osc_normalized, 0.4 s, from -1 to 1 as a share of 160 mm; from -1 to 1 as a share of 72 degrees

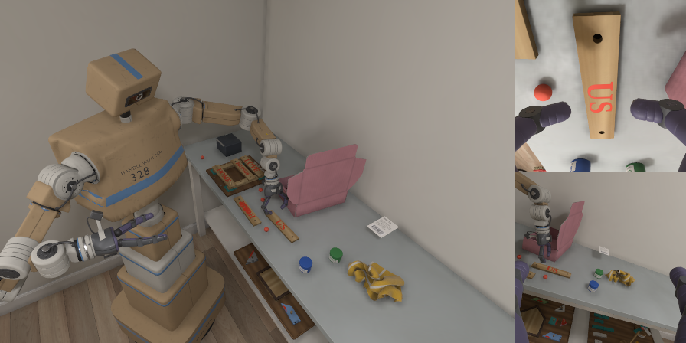R 370 -261 415, 51 86 -7, 83 -46 33, 126, tips 0 -74 146, 0 74 147. L 496 287 57, 27 -14 -95, 46 89 0, 49, tips 0 33 131, 0 -32 131. Base. Camera 861 -624 1030, -36 71 -61, 88 48 3

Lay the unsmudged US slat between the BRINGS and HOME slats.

[0.002, 0.000, -0.001, 0.000, 0.000, 0.000, -1.00, 0.000, 0.000, 0.000, 0.000, 0.000, 0.000, 0.039, -0.019, -0.262, 0.000, 0.000, 0.000, 0.22, 0.000, 0.000, 0.000, 0.000, 0.000, 0.000, 0.000, 0.000, 0.000]
